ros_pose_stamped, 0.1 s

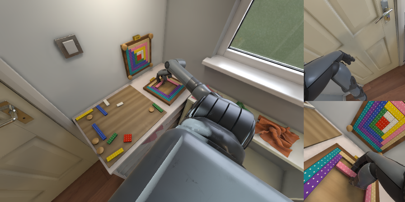R 477 -631 36, 1 1 -100, 100 3 1, 17, tips 17 31 123, 25 65 124, 6 65 124, -13 42 56. L 495 472 236, 0 0 -100, -100 0 0, 96, tips 17 13 122, 29 -106 123, 6 -107 125, -18 -107 121. Base. Head -50 51. Camera 99 -58 640, 40 -49 -78, -77 -64 0
right_pose: {position: {x: 0.4769, y: -0.6314, z: 0.0363}, orientation: {x: 0.698, y: 0.717, z: 0.005, w: 0.000}}
right_gripper: {position: 0.0174}
right_thumb: {thumb_x: 0.0168, thumb_y: 0.0309, thumb_z: 0.1234}
right_index: {index_x: 0.0252, index_y: 0.0653, index_z: 0.1242}
right_middle: {middle_x: 0.0056, middle_y: 0.0645, middle_z: 0.1241}
right_ring: {ring_x: -0.0135, ring_y: 0.0420, ring_z: 0.0565}
left_pose: {position: {x: 0.4953, y: 0.4717, z: 0.2360}, orientation: {x: 0.707, y: -0.707, z: 0.000, w: 0.000}}
left_gripper: {position: 0.0960}
left_thumb: {thumb_x: 0.0168, thumb_y: 0.0126, thumb_z: 0.1220}
left_index: {index_x: 0.0291, index_y: -0.1060, index_z: 0.1235}
left_middle: {middle_x: 0.0056, middle_y: -0.1069, middle_z: 0.1246}
left_ring: {ring_x: -0.0180, ring_y: -0.1070, ring_z: 0.1210}
base: {forward: 0.0000, left: 0.0000, turn_left: 0.000}
head: {pan: -0.878, tilt: 0.888}

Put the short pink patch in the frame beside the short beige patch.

right_pose: {position: {x: 0.4770, y: -0.6314, z: 0.0302}, orientation: {x: 0.698, y: 0.716, z: 0.005, w: 0.001}}
right_gripper: {position: 0.0025}
right_thumb: {thumb_x: 0.0178, thumb_y: 0.0404, thumb_z: 0.1209}
right_index: {index_x: 0.0252, index_y: 0.0612, index_z: 0.1230}
right_middle: {middle_x: 0.0056, middle_y: 0.0604, middle_z: 0.1227}
right_ring: {ring_x: -0.0134, ring_y: 0.0420, ring_z: 0.0564}
head: {pan: -0.876, tilt: 0.888}
